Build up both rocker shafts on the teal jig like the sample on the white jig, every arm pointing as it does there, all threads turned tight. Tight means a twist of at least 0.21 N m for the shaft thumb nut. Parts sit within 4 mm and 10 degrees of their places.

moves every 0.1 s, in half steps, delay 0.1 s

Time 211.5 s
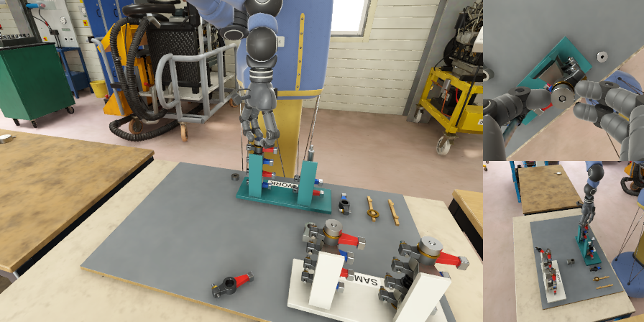C531 R516585418500600500448500585027t500474659i515524660m485524660e429449461

R500498502498406502500t500503499
R500498502498406500500e509484506
R499496504500404500500
R499496504500402500500
R500498502500402500500e512484502
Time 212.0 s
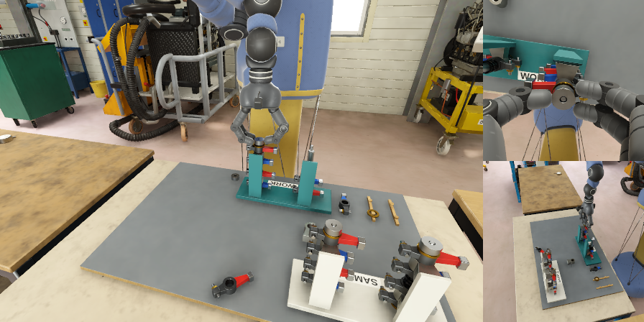C531 R516585418501600500401501511026t500475658i515524660m485524660e432443462

R500498500500404500500
R500498500500404502500
R500498500498404500500e517482505
R500496500498410500500t500501500e504496503
R500496500500422500500e473536491
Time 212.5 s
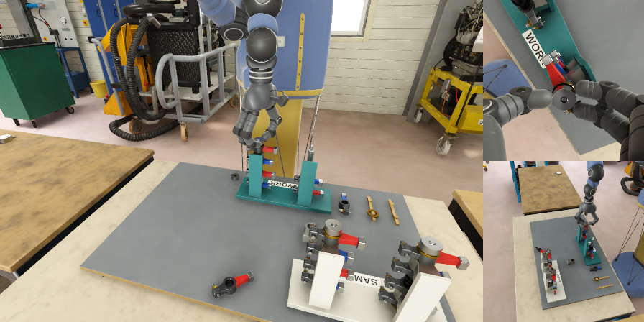C531 R516585418500600500432500426026t500475658i515524660m485524660e437437463

R500498500500442500500e464552487
R500500500500472500500
hold
Rt500501500
hold
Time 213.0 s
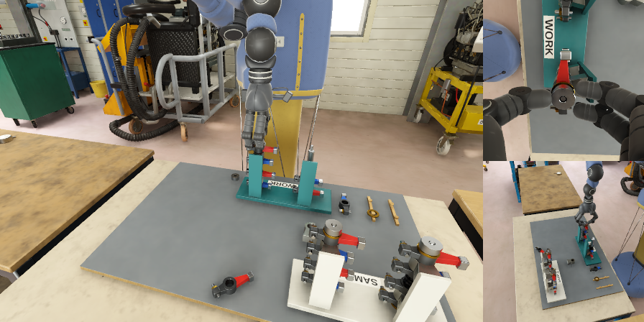C531 R516585418501600500470500405026t500475659i515524660m485524660e432443462

Ri500495500m500496501
Rt500500499
Rt500500499i500495500m500495500
R502498502500502500500t500501500i500495500m500495500
R502498502500506500500t500503499i500499499m500499499
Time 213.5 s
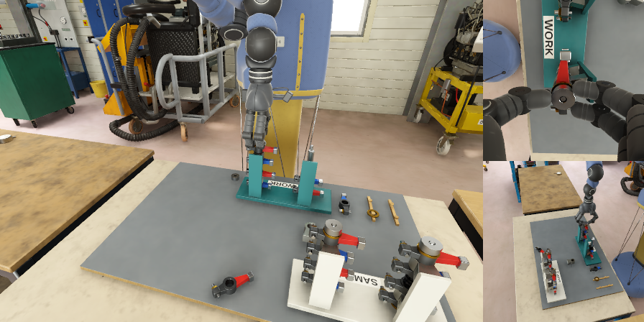C531 R516585418501600500469500405023t500474658i515520660m485520660e432443462

R502498502500510500500t500505498i500498498m500499498
R502498502500528500500t500506498i500498498m500498498
R502498502500562500500
R502496502500588500500t500507498i500496498m500497499
R502498502500598500500m500497499e485524495
